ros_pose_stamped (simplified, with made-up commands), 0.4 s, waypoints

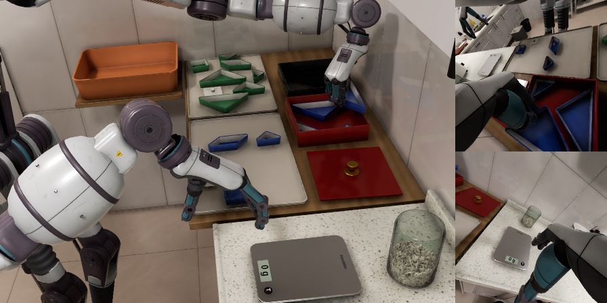R 597 -122 204, 0 0 -100, 97 26 0, 119, tips 21 -14 152, 30 130 154, 6 130 155. L 706 548 116, 7 19 -98, 32 93 20, 0, tips 21 -47 153, 34 -65 155, 8 -67 154. Base. Camera 899 -774 864, -32 75 -58, 93 36 -6
right_pose: {position: {x: 0.5969, y: -0.1215, z: 0.2035}, orientation: {x: -0.608, y: -0.794, z: 0.001, w: 0.000}}
right_gripper: {position: 0.1190}
right_thumb: {thumb_x: 0.0213, thumb_y: -0.0136, thumb_z: 0.1519}
right_index: {index_x: 0.0299, index_y: 0.1296, index_z: 0.1536}
right_middle: {middle_x: 0.0058, middle_y: 0.1303, middle_z: 0.1545}
left_pose: {position: {x: 0.7058, y: 0.5484, z: 0.1159}, orientation: {x: 0.164, y: 0.981, z: 0.099, w: 0.018}}
left_gripper: {position: 0.0000}
left_thumb: {thumb_x: 0.0213, thumb_y: -0.0475, thumb_z: 0.1530}
left_index: {index_x: 0.0339, index_y: -0.0653, index_z: 0.1546}
left_middle: {middle_x: 0.0082, middle_y: -0.0667, middle_z: 0.1539}
base: {forward: 0.0000, left: 0.0000, turn_left: 0.000}

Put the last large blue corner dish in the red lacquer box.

right_pose: {position: {x: 0.5970, y: -0.1217, z: 0.2038}, orientation: {x: -0.608, y: -0.794, z: 0.000, w: 0.000}}
right_thumb: {thumb_x: 0.0212, thumb_y: -0.0135, thumb_z: 0.1519}
right_index: {index_x: 0.0300, index_y: 0.1295, index_z: 0.1536}
left_pose: {position: {x: 0.7037, y: 0.5482, z: 0.0921}, orientation: {x: 0.148, y: 0.982, z: 0.115, w: 0.025}}
left_thumb: {thumb_x: 0.0236, thumb_y: -0.0646, thumb_z: 0.1463}
left_index: {index_x: 0.0316, index_y: -0.0565, index_z: 0.1511}
left_middle: {middle_x: 0.0081, middle_y: -0.0599, middle_z: 0.1499}
base: {forward: -0.0001, left: 0.0002, turn_left: 0.000}
